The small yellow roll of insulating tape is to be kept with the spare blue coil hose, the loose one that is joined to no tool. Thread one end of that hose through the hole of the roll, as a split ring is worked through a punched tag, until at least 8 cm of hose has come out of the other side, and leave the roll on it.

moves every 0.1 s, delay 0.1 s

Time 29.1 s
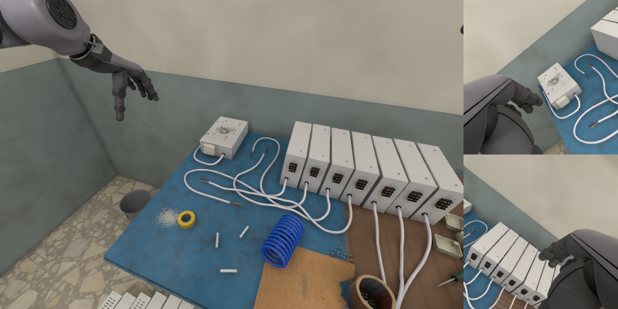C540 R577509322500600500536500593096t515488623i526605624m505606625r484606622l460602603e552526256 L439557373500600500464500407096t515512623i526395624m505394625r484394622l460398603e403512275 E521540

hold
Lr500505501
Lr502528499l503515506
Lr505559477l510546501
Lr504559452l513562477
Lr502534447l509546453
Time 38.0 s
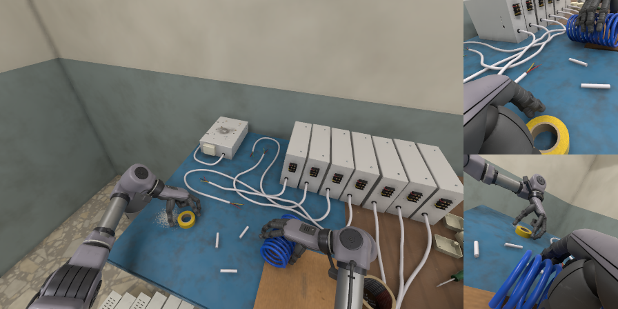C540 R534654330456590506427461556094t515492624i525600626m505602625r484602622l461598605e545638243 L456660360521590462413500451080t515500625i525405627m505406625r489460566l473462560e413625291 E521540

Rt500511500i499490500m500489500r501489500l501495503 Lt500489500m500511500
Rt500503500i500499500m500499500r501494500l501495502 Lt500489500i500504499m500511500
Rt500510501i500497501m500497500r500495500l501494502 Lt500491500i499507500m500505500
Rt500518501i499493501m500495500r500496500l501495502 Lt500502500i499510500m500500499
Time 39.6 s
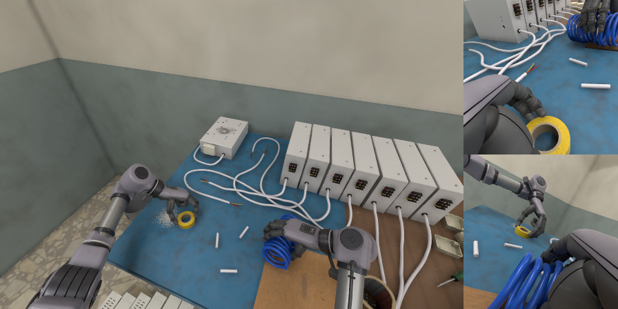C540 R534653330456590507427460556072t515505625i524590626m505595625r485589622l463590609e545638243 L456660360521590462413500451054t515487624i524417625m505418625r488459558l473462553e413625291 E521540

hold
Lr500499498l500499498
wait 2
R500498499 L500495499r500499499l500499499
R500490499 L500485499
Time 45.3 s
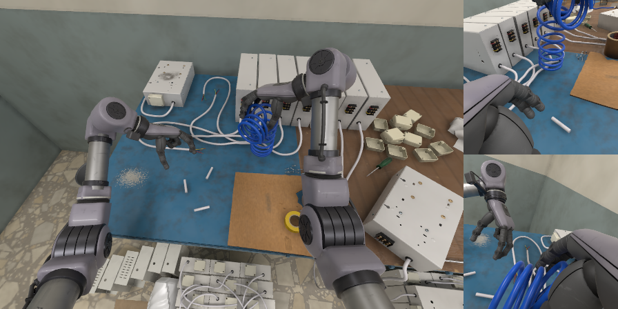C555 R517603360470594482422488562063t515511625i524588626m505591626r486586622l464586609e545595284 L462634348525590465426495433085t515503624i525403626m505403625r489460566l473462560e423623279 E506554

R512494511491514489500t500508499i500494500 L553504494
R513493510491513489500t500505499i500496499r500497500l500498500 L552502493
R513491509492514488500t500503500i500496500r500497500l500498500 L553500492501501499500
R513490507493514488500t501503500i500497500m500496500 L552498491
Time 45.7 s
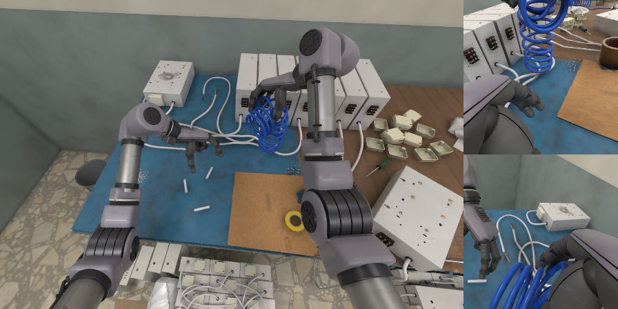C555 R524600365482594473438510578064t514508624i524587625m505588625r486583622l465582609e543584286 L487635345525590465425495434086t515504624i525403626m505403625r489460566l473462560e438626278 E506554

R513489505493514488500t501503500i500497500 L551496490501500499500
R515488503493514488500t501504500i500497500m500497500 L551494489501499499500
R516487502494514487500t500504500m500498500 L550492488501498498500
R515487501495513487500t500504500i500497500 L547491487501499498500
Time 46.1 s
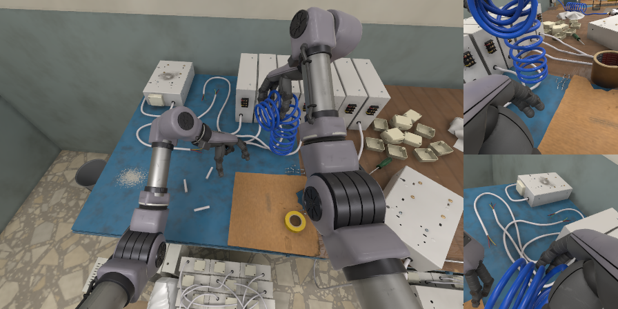C555 R529596366490594467456526586068t515505624i524588625m505587625r486582622l465581609e541572287 L505634341526590466425497434086t515504624i525403626m505403625r489460566l473462560e453628276 E506554

R513488500496511489500 L540491488501499498500
R511490499497509491500 L531491490501499498500
R506494499t500505500i500497500 L517494495
R501498500500501498500 L506498498
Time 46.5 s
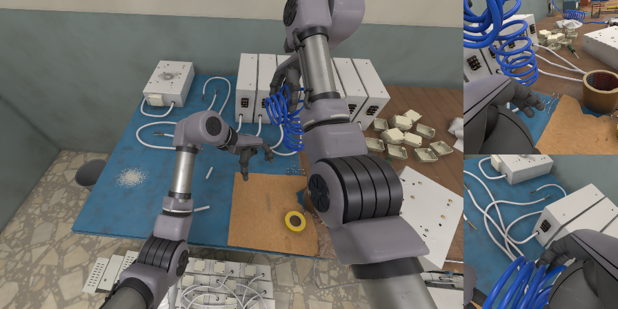C555 R535592366498593462474536590070t515504624i524589625m505588626r486582622l465581609e540564287 L521630336529590468426500432086t515504624i525403626m505403625r489460566l473462560e463628273 E506554

hold
hold
hold
B499498502
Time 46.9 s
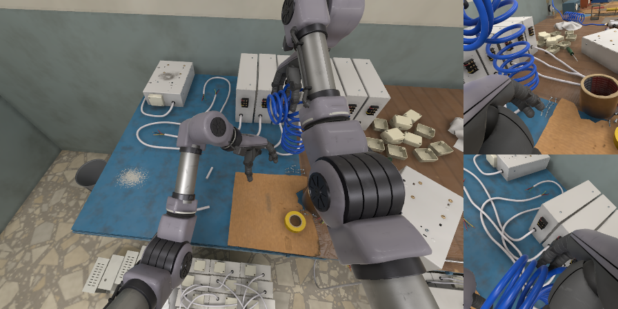C555 R535592366499593463474536590070t515503624i524589625m505588626r486582622l465581609e540564287 L521630336529590468426500432086t515504624i525403626m505403625r489460566l473462560e463628273 E506554

B496491506
B491482513
Rt500507501 B487472521
B483462528
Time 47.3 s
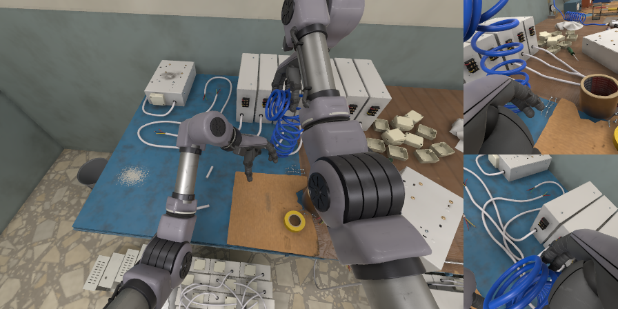C555 R535592366499593463474536590071t515503624i524589625m505588626r486582622l465581609e540564287 L521630336529590468426500432086t515504624i525403626m505403625r489460566l473462560e463628273 E506554

B479453534
Rt501511500i500495500m500496499 B476447539
Rt501515500i499492501m500495500 L501500499 B475442542
Rt501519499i499490500m500494499 B473437546
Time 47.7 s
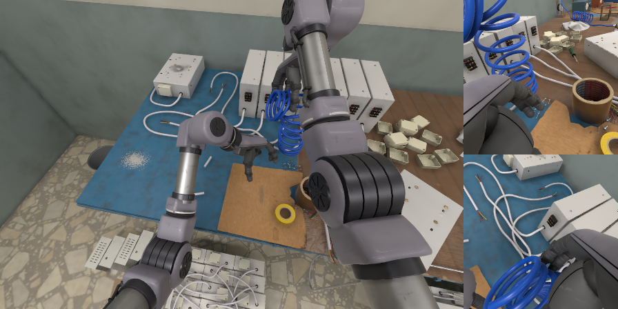C555 R535592366499593463474536590069t515504624i524589625m505588625r486582622l465581609e542564286 L521630336529590468426500432086t515504624i525403626m505403625r489460566l473462560e465628271 E506554

Rt501515499i499491500 B473436547
Rt500510500i499493500m500496499 B473436547
R499499500t500506500i499494500m500497500r500498500 B473436547
Rt500505500m500498500 B474439544
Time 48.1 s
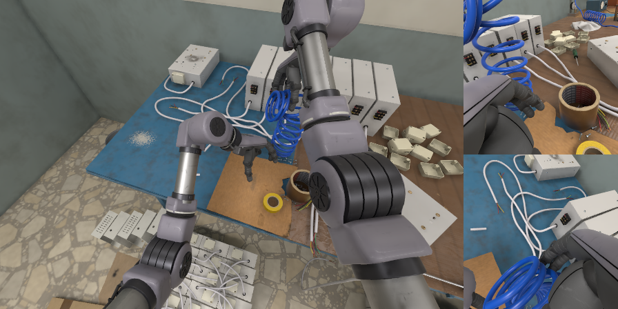C555 R535592366499593463474536590065t515508624i524589625m505587625r486582622l465581609e542564286 L521630336529590468426500432086t515504624i525403626m505403625r489460566l473462560e465628271 E506554

Rt500505500i500495500 B475443542
Rt500505500 B477448538
Rt501505501 B480456533
Rt501505501 B484465526
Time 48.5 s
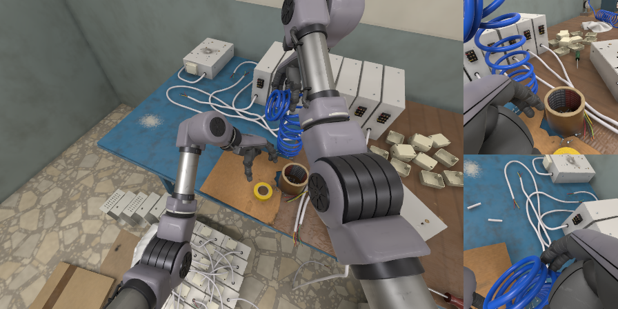C555 R535592366499593463474536590069t514505624i524589625m505587625r486581622l465581609e541565286 L521630336529590468426500432086t515504624i525403626m505403625r489460566l473462560e464628272 E506554

Ri500496501m500498500 B488474519
Rt500507500 B492483513
Rt500511500i499494501m500496500
Rt501516500i499491500
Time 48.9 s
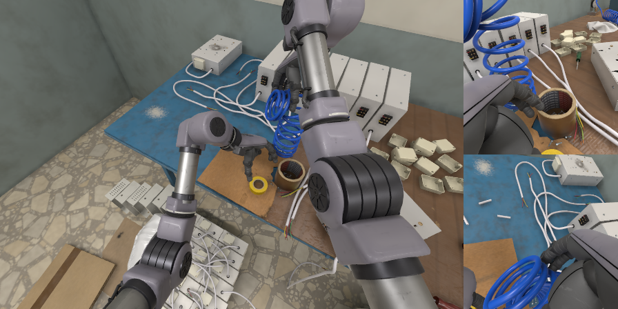C555 R535592366499593463474536590070t515504624i524589626m505588626r486581622l465581609e540565287 L521630336529590468426500432086t515504624i525403626m505403625r489460566l473462560e463628273 E506554

Rt501518499i499490499m500494499
Rt501515499
Rt500511500i499493500m500496499
Rt500507500i499494500l500499500
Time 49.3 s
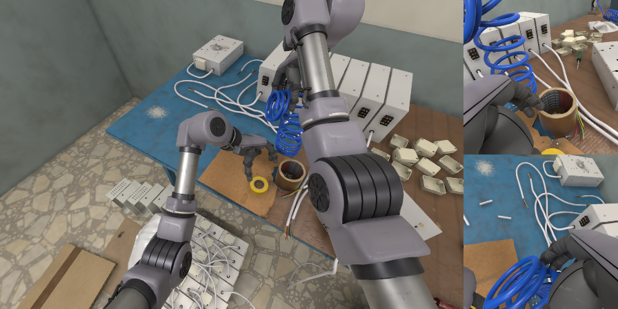C555 R535592366499593463474536590064t515509624i524589625m505587625r486581622l465581609e540565287 L521630336529590468426500432086t515504624i525403626m505403625r489460566l473462560e463628273 E506554

Rt500505501m500497500
Rt500505500i500494500
Rt500505500i500495500m500498500
Rt501505500
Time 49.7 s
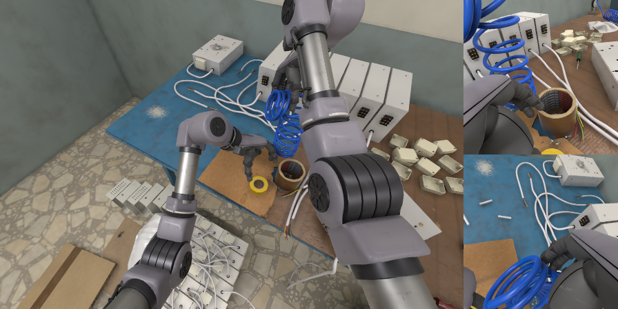C555 R535592366499593463474536590069t514505624i524589625m505587626r486581622l465580609e540565287 L521630336529590468426500432086t515504624i525403626m505403625r489460566l473462560e463628273 E506554

hold
hold
hold
Ri500496501
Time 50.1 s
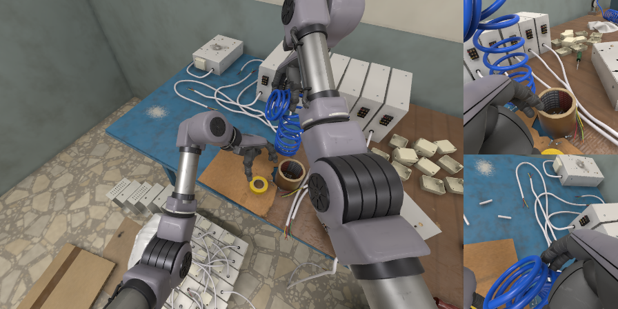C555 R535592366499593463474536590070t515504624i524589625m505588626r486581622l465580609e540565287 L521630336529590468426500432086t515504624i525403626m505403625r489460566l473462560e463628273 E506554

hold
Rt500506500
hold
Rt500509501i500495500
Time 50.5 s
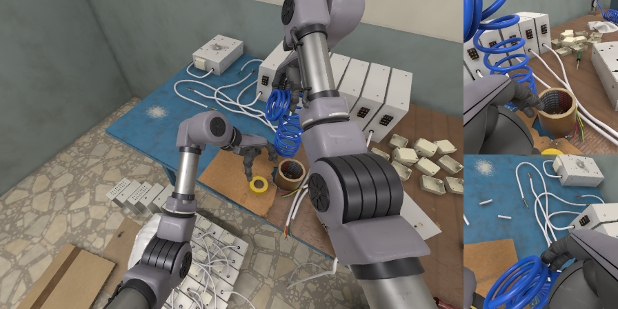C555 R535592366499593463474536590070t515504624i524589626m505588626r486581622l465580609e540565287 L521630336529590468426500432086t515504624i525403626m505403625r489460566l473462560e463628273 E506554

Rm500497500
hold
Rt500511500i499494500m500496499
Rt501515499i499491500m500495499
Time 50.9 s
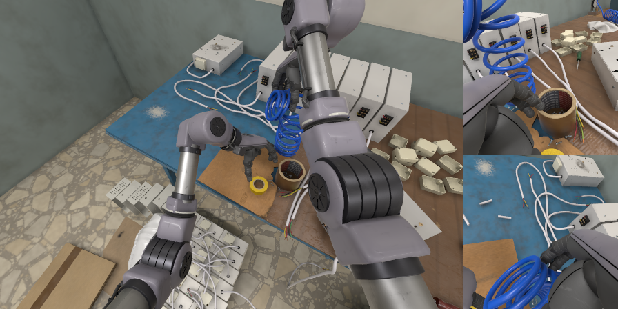C555 R535592366499593463474536590069t515504625i524589625m505588626r486581622l465580609e540565287 L521630336529590468426500432086t515504624i525403626m505403625r489460566l473462560e463628273 E506554

Rt501518499i499490500m500494499
Rt501514500i499491500
Rt500509500i499492500m500496500
Rt500506500i499494500m500497500
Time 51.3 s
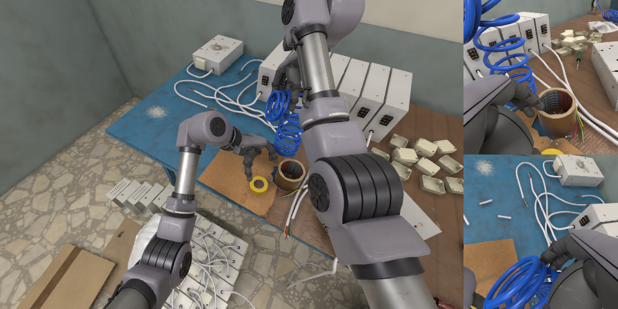C555 R535592366499593463474536590065t515508624i524589625m505586625r486581622l465580609e540565287 L521630336529590468426500432086t515504624i525403626m505403625r489460566l473462560e463628273 E506554

Rt500505500
Rt500504500i500495500m500497500
hold
Rt500505500m500498499
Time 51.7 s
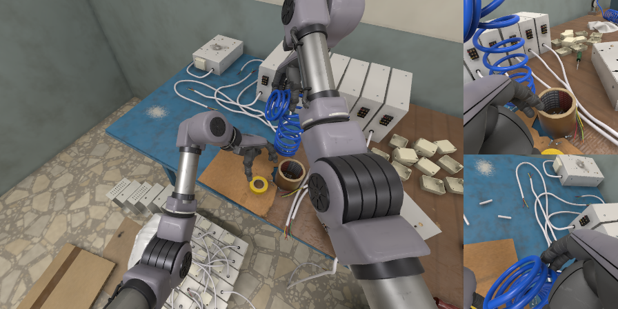C555 R535592366499593463474536590069t515505624i524589625m505587626r486581622l465580609e540565287 L521630336529590468426500432086t515504624i525403626m505403625r489460566l473462560e463628273 E506554

hold
Ri500496500
Rt501505500
Rm500497500
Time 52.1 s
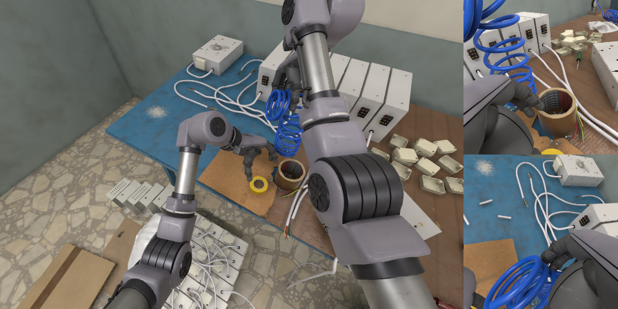C555 R535592366499593463474536590070t514504624i524589625m505588625r486581622l465580609e540565287 L521630336529590468426500432086t515504624i525403626m505403625r489460566l473462560e463628273 E506554

hold
hold
hold
hold
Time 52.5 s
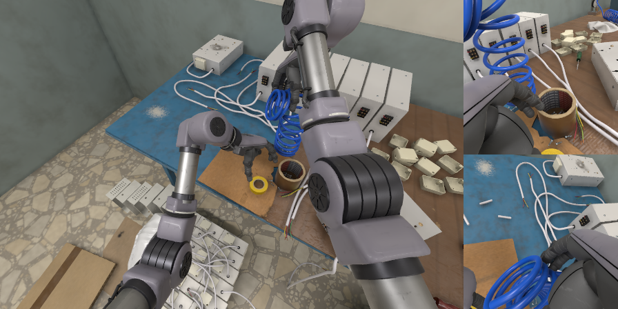C555 R535592366499593463474536590070t515503624i524589625m505588625r486581622l465580609e540565287 L521630336529590468426500432086t515504624i525403626m505403625r489460566l473462560e463628273 E506554

hold
hold
hold
hold
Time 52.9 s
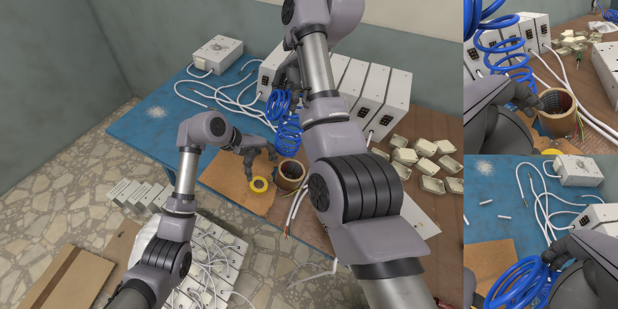C555 R535592366499593463474536590070t515503624i524589625m505588625r486581622l465580609e540565287 L521630336529590468426500432086t515504624i525403626m505403625r489460566l473462560e463628273 E506554

hold
hold
hold
hold
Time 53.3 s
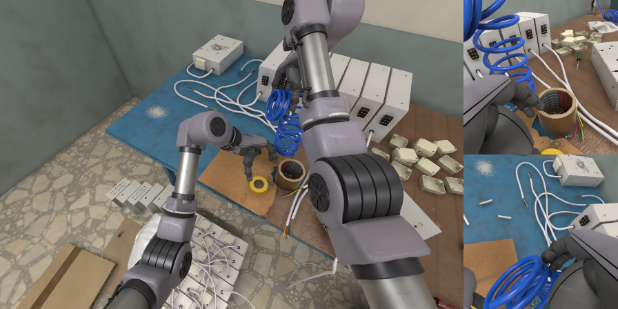C555 R535592366499593463474536590070t515503624i524589625m505588625r486581622l465580609e540565287 L521630336529590468426500432086t515504624i525403626m505403625r489460566l473462560e463628273 E506554

hold
hold
hold
hold
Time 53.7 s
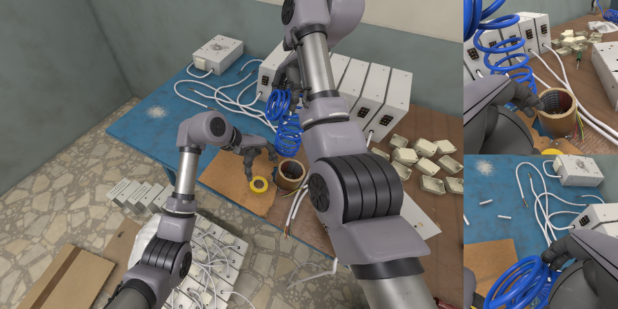C555 R535592366499593463474536590070t515503624i524589625m505588625r486581622l465580609e540565287 L521630336529590468426500432086t515504624i525403626m505403625r489460566l473462560e463628273 E506554

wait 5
L500510500500497500500
L500522500500494500500
L500535498500491500500
L500540498500489500500
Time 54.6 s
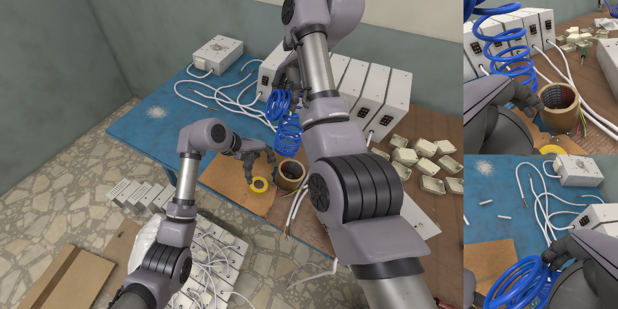C555 R535592366499593463474536590070t515503624i524589625m505588625r486581622l465580609e540565287 L521640336532590471433500426086t515504624i525403626m505403625r489460566l473462560e463632269 E506554

L500537499500490500500
L500529499501492500500
L500517500
hold
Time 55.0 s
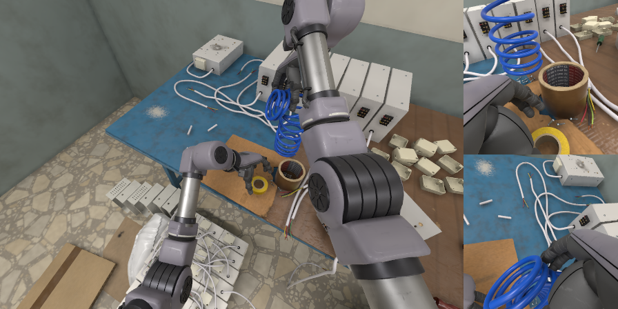C555 R535592366499593463474536590070t515503624i524589625m505588625r486581622l465580609e540565287 L521650336535590474440500420086t515504624i525403626m505403625r489460566l473462560e463638261 E506554

L500500501500500500500
hold
hold
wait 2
L500504500
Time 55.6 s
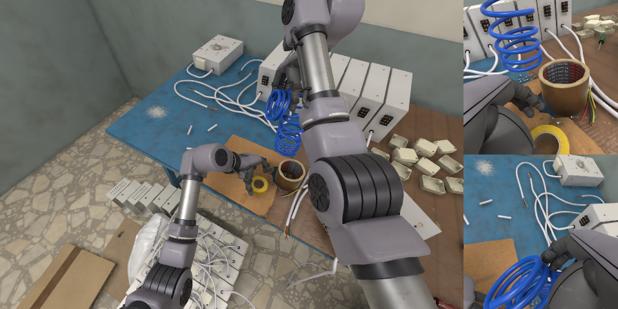C555 R535592366499593463474536590070t515503624i524589625m505588625r486581622l465580609e540565287 L521650336535590474440500420086t515504624i525403626m505403625r489460566l473462560e463638261 E506554

L500508500
L500512499
L500512500
L500511500
